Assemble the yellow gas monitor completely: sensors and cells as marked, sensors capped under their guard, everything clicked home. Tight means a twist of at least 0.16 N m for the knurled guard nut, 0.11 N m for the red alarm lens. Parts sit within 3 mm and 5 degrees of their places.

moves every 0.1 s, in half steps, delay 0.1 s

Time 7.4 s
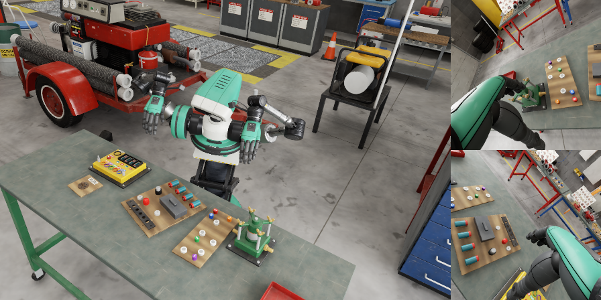C533 R437695588500600500479500402096t515488623i521606624m504606625r487607622l472604602e401683679 L535697546500600500520500598096t515512623i521394624m504394625r487393622l472396602e598698606

hold
L500498500
L501496502
Re499494503 L499492503e499500494
R500500500 L499488503e497500490
L501486502e496496493
Re496488505 L501484502e498492496
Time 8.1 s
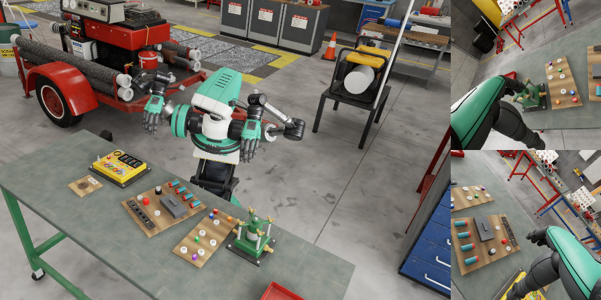C533 R437695588500600500479500402096t515488623i521606624m504606625r487607622l472604602e401681679 L535694547500600500520500598096t515512623i521394624m504394625r487393622l472396602e598698605

R500502500e497484506 L500482500e496488497
Re496478509 L498476501e497482499
Re496478509 L501478502e497482499
R500502500e496476509 L501472502498500501500e498480501
Re496474509 L500472500e498476501
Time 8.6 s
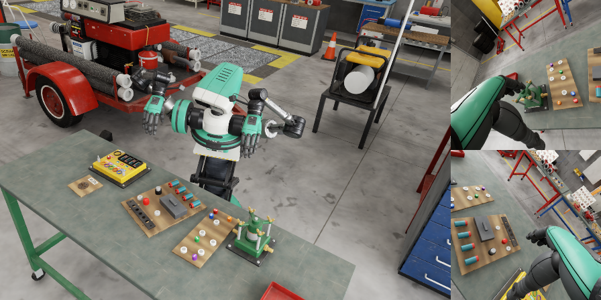C533 R437695588500600500479500402096t515488623i521606624m504606625r487607622l472604602e400675681 L535688547500600500521500598096t515512623i521394624m504394625r487393622l472396602e597693605

Re496470509 L500468500e497472504
Re496466509 L501468502e496470505
R501500502e497466511 L501466502e496468505
Re496464509 L500464500e496466505
Re496462509 L500462500e494464506
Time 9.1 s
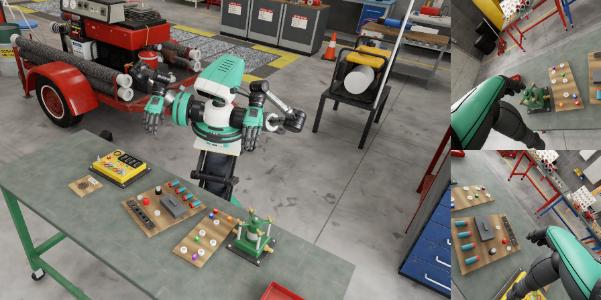C533 R437695588500600500479500402096t515488623i521606624m504606625r487607622l472604602e399667684 L535679547499600499520501598096t515512623i521394624m504394625r487393622l472396602e596685606

Re498460508 L500458500e494460506
Re498460508 L500460500e494462506
Re499460507 L500458500e493460504
Re498460505 L500456500e491462505
Re498460505 L498454501e491460505
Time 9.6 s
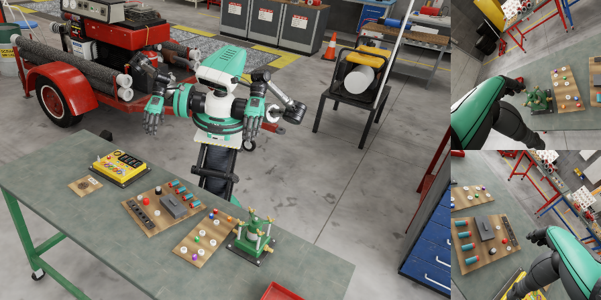C533 R437695588500600500479500402096t515488623i521606624m504606625r487607622l472604602e399658686 L535668547499600499520501598096t515512623i521394624m504394625r487393622l472396602e594676607

Re500458504 L500454500e491458505
R501500502e499458503 L500454500e491460505
Re501458502 L500454500e490458503
Re501458502 L500458500e493460504
Re502460499 L500460500e493462504
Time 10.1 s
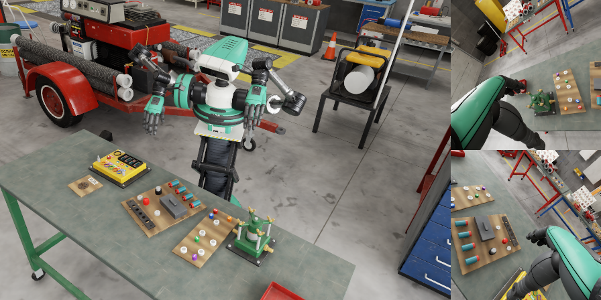C533 R437695588500600500479500402096t515488623i521606624m504606625r487607622l472604602e399645686 L535655547499600499520501598096t515512623i521394624m504394625r487393622l472396602e591663608

Re502460499 L499460498e493462504
Re501460497 L499462498e493462504
Re501460497 L500462500e495462503
Re502460495 L500458500e495462503
Re502458495 L500460500e492462502
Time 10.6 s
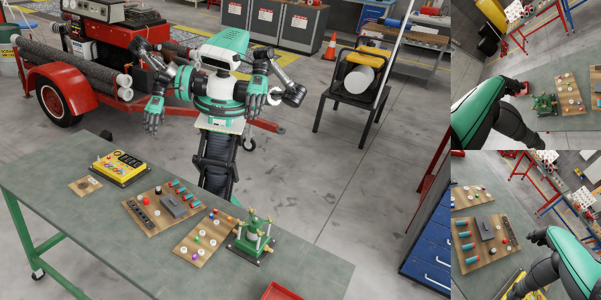C533 R437695588500600500479500402096t515488623i521606624m504606625r487607622l472604602e399636686 L535645547499600499520501598096t515512623i521394624m504394625r487393622l472396602e590655609

Re503458494 L500460500e495462503
R501500502e502460492 L500462500e494464501
Re502460492 L500460500e494464501
Re501460490 L500460500e494462501
Re502460487 L500462500e494464501
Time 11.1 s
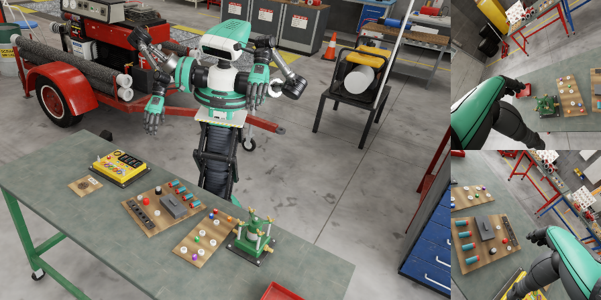C533 R437695588500600500479500402096t515488623i521606624m504606625r487607622l472604602e400623683 L535634547499600500520501598096t515512623i521394624m504394625r487393622l472396602e588643610

Re502460487 L500462500e496464500
Re501462486 L500464500e496466500
Re501462486 L500466500e497466499
Re503462485 L499470498e499470498
R501498502e501468486 L499472498e496472497
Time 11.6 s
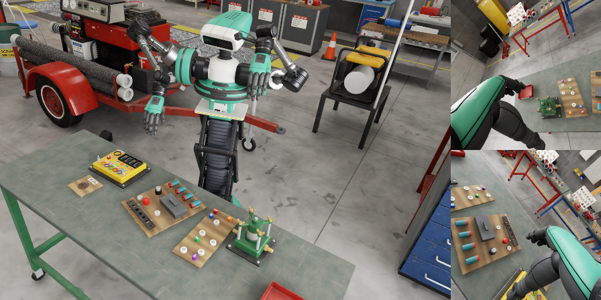C533 R437695588500600500479500402096t515488623i521606624m504606625r487607622l472604602e401613679 L535624547499600499520501598096t515512623i521394624m504394625r487393622l472396602e587634610

Re501476488 L500474500502500499500e495476498
Re499480489 L500476500e494480497
Re500484491 L500478500e494484497
Re501486493 L500480500e496486497
Re501490493 L500484500e496492497
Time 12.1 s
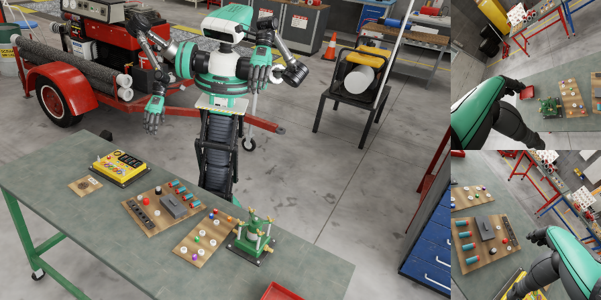C533 R437695588500600500479500402096t515488623i521606624m504606625r487607622l472604602e401608677 L534619546500600500520500598096t515512623i521394624m504394625r487393622l472396602e586630609

L500486500e494492497
L500488500e497496499
R498498501 L501492502e496500497
L501494502e494502497
hold
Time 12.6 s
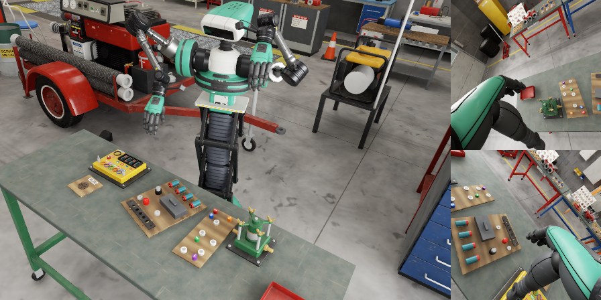C533 R437695588500600500479500402096t515488623i521606624m504606625r487607622l472604602e401606675 L535616546500600500520500598096t515512623i521394624m504394625r487393622l472396602e585628608

L500498500
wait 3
R497496499
R489492497497500499500
R478488494495502498500
R469484494493502499500e481514524
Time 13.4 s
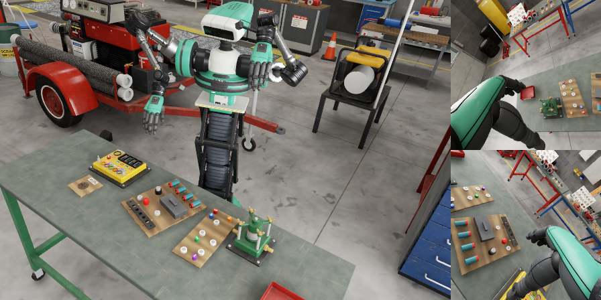C533 R435694588500600499479499402096t515488623i521606624m504606625r487607622l472604602e400607677 L535616546500600500520500598096t515512623i521394624m504394625r487393622l472396602e585628608

R459480492492502498500e473522530
R452476492490504499500e470528537
R446476493487504498500e470532541
R440478494487504498500e467542545
R434478495486504496500e466550550
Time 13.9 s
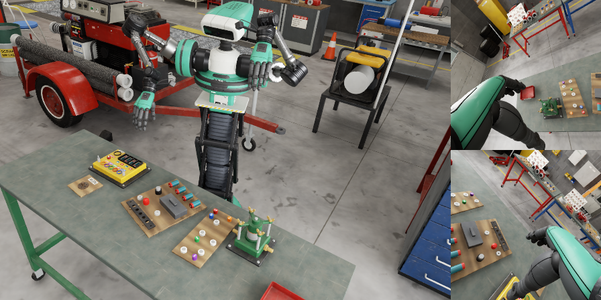C533 R423689585502599489476490403096t515488623i521606624m504606625r487607622l472604602e392615687 L535616546500600500520500598096t515512623i521394624m504394625r487393622l472396602e585628608

R430482497485506497500e465560553
R429488500485506497500e469568551
R432496500485504497500e471580547
R436504503484502495500
R442512502485502494500
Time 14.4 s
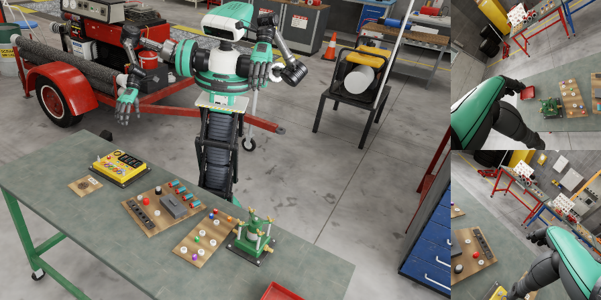C533 R405686584505597476472478407096t515488623i521606624m504606625r487607622l472604602e383634701 L535616546500600500520500598096t515512623i521394624m504394625r487393622l472396602e585628608

R450520500485502494500
R454528495486502496500
R457536492486502496500e505622513
R458544486487502498500e515630506
R459552479490504499500e524626489
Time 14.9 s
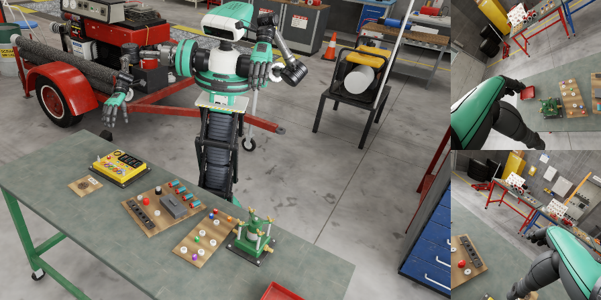C533 R393691582509593464469469410096t515488623i521606624m504606625r487607622l472604602e382656706 L535616546500600500520500598096t515512623i521394624m504394625r487393622l472396602e585628608

R458562473e531614477
R467574468e539608463
R479584461504502503500e545600453
R497590456506498503500e551590443
R517592452508494502500e556580436
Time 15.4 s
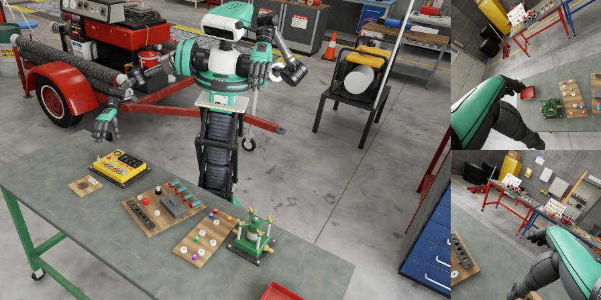C533 R383712573509592462468466411096t515488623i521606624m504606625r487607622l472604602e394691695 L534616546500600500520500598096t515512623i521394624m504394625r487393622l472396602e585628608

R539588447510490501500e560568429
R557582442513484502500e563554423
R571574441515480506500e564540420
R581562443515476508500e561526419
R586552444518474508500e557514421
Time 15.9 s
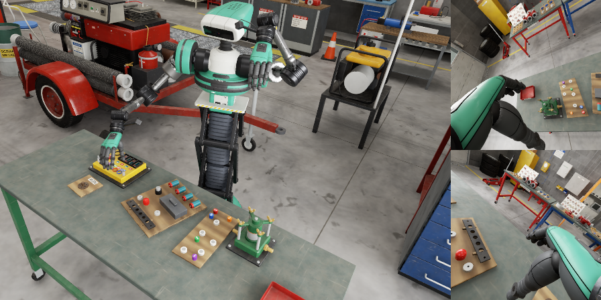C533 R397734559511596474482476405096t515488623i521606624m504606625r487607622l472604602e411704675 L534616546500600500520500598096t515512623i521394624m504394625r487393622l472396602e585628608

R588540448519472510500e554504423
R584528454518472513500e550496428
R578518463517472514500e545488437
R566510471514474513500e539486447
R554504478512478509500e531484456
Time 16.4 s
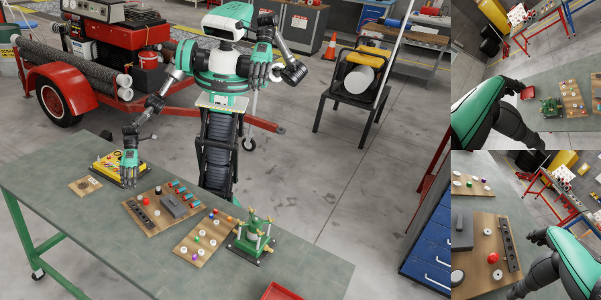C533 R417743548506599492506491401096t515488623i521606624m504606625r487607622l472604602e422703659 L535616546500600500520500598096t515512623i521394624m504394625r487393622l472396602e584628608

R542502484509484509500e523488467
R529498491506488506500e515490478
R516498496504494503500
hold
R500500500500500500500
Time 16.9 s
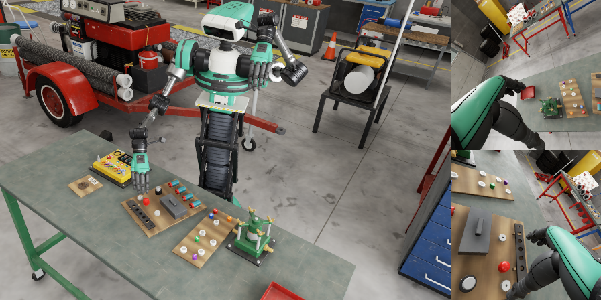C533 R427743544499600500521500402096t515488623i521606624m504606625r487607622l472604602e428700651 L535616546500600500520500598096t515512623i521394624m504394625r487393622l472396602e585628608

R498500501
hold
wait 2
R500502500t500505501i500495501m500494500r500495500l500496502 L511500499500498500500
R500504500t500511501i500489501m500489500r500489500l500492504 L523500497500496500500
R500508500t500511501i500488501m500488500r500488500l500492504 L541498492500492500500
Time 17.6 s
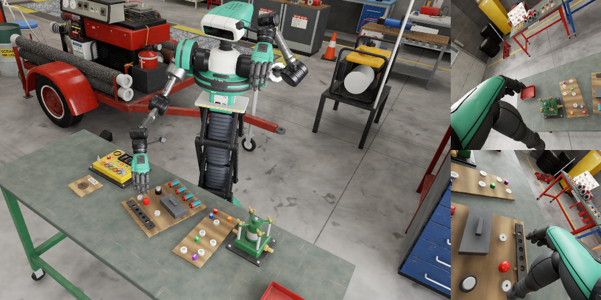C533 R427744544499600500521500402093t515493624i521600625m504601625r488602622l472600604e428700651 L537616546500600500519500598096t515512623i521394624m504394625r487393622l472396602e586629608

R503512501t500513500i500488500m500488500r500488500 L554498487500490500500
R503516501t500512500i500489500m500488500r500488500l501494503 L560498486500488500500
R500518500t500512500i500489500m500488500r500488500l501491503 L560500488500488500500
R500520500t500513500i500489500m500488500r500488500l500486502 L545500491500492500500
R500520500t500501500i500500499m500499500r500494500l500490501 L531500495500494500500
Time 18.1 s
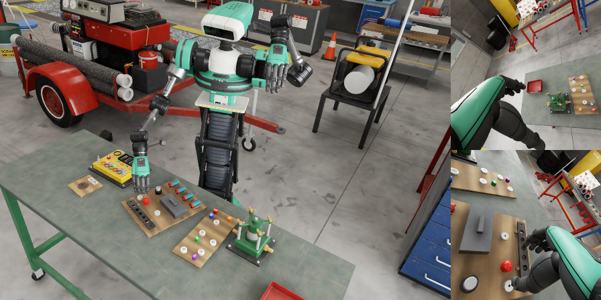C533 R427748544499600500521500402056t515512624i521582626m504582625r488582622l473587609e428701651 L551616543500600500510500600096t515512623i521394624m504394625r487393622l472396602e591629610

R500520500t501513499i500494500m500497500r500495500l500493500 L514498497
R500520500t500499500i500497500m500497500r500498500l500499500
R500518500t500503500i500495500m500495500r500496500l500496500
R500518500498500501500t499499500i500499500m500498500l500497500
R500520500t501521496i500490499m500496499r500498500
